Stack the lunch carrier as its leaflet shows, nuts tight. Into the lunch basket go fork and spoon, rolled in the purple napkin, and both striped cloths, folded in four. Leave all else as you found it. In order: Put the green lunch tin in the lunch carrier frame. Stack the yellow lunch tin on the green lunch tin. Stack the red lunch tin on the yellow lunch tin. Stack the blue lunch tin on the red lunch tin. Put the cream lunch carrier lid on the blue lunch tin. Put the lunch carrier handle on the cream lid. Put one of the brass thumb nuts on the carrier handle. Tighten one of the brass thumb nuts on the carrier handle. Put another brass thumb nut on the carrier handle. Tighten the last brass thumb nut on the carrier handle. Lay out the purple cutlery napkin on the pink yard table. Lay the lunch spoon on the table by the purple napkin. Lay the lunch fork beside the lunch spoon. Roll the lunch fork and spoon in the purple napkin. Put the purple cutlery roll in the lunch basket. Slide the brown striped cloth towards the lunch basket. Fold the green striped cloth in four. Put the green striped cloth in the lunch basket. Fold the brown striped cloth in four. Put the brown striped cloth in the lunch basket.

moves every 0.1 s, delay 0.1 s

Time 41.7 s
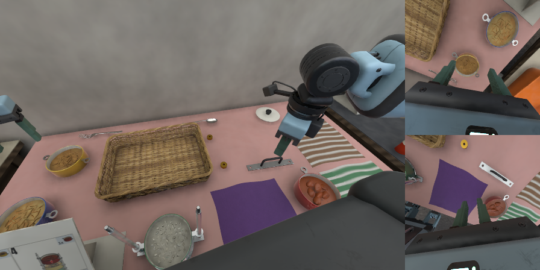C546 R555583318500600501564500577021e628533292 L373583324501600500414500449075e373531246 E482546

R538509496500514499503 L494508504500484500493
R538509497500514499500 L494508504500484500500
R538509497500514500500 L493508504500484500494
R538508497500513500500 L493508504500484500500
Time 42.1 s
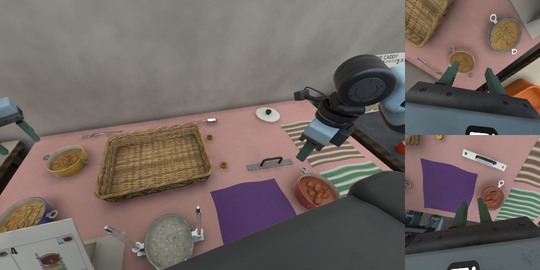C546 R571587316500600501579500561024e638540276 L370587326500600500429500429061e374533248 E482546

R538508497500513500500 L494508503500484500493
R538509497500514500500e508515466 L494509503500484500500
R538509497500514499500e507517468 L493509504500484500493
R538508497500514499500 L494508504500484501500
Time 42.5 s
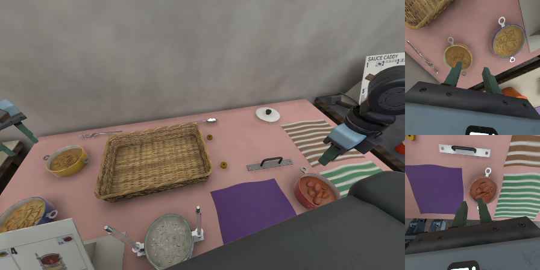C546 R589591315499600501590500544024e643546260 L367591327500600500449500414048e376535250 E482546

R537508497500514500503 L494507504501484501493
R537510497500514500500 L493509503500483500500
R536510497500513500500 L493509503500483500493
R530515498500511500500 L494512504500484500500
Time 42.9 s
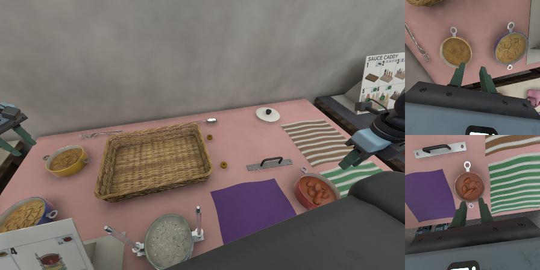C546 R605595313500600501597500523027e645551248 L364594329500600500472500404034e377537253 E482546

R523520499500509499500e500505485 L495515503500485500500
R514523499500505499500e499504492 L497519502500491500500
R506523500e499503496 L498521501
R502519500 L499519501
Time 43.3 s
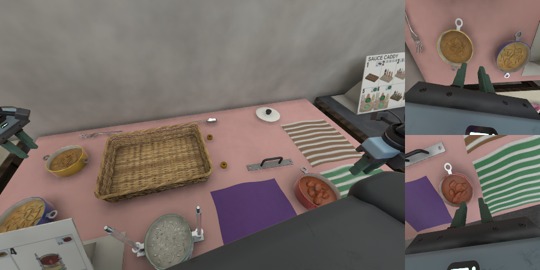C546 R616603312500600500599500510027e645553241 L362601330500600500493500400027e379540255 E482546

R500514500500500500500 L500515500
R500508500 L500508500
hold
hold
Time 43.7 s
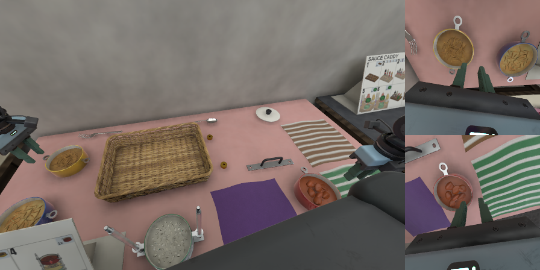C546 R617610312500600500599500510027e645553240 L362607330500600500493500400027e379543255 E482546

L500500500
hold
Le501493501
Le502488502
Le503488502
